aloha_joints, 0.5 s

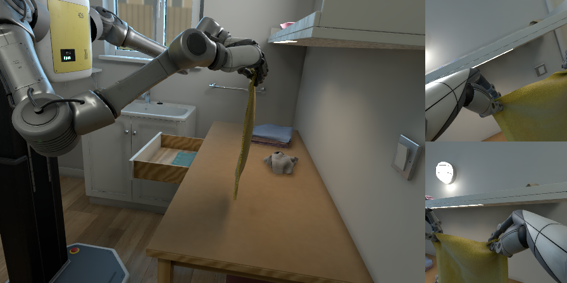R joints 39 39 -27 111 36 -43 61, 742 -108 1279, 33 72 -61, 88 0 48, 0, tips 18 46 134, 27 58 136, 4 52 136, -11 46 129. L joints 55 43 -47 114 16 -70 74, 741 103 1280, 47 -24 -85, -88 0 -48, 0, tips 17 -42 135, 26 -54 136, 4 -52 135, -11 -51 132. Torso joints 898. Base. Camera 729 -947 1363, -10 94 -33, 99 14 8
[0.952, 0.758, -0.821, 1.992, 0.277, -1.230, 1.295, 0.00, 0.017, -0.042, 0.135, 0.026, -0.054, 0.136, 0.004, -0.052, 0.135, -0.011, -0.051, 0.132, 0.683, 0.675, -0.468, 1.930, 0.623, -0.748, 1.073, 0.00, 0.018, 0.046, 0.134, 0.027, 0.058, 0.136, 0.004, 0.052, 0.136, -0.011, 0.046, 0.129, 0.898, 0.000, 0.000, 0.000]

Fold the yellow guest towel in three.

[0.944, 0.753, -0.821, 1.981, 0.250, -1.208, 1.296, 0.00, 0.022, -0.078, 0.118, 0.020, -0.033, 0.126, 0.005, -0.043, 0.130, -0.011, -0.052, 0.132, 0.683, 0.668, -0.468, 1.916, 0.609, -0.724, 1.057, 0.00, 0.022, 0.079, 0.117, 0.020, 0.037, 0.126, 0.006, 0.041, 0.129, -0.011, 0.047, 0.129, 0.898, 0.000, 0.000, 0.000]
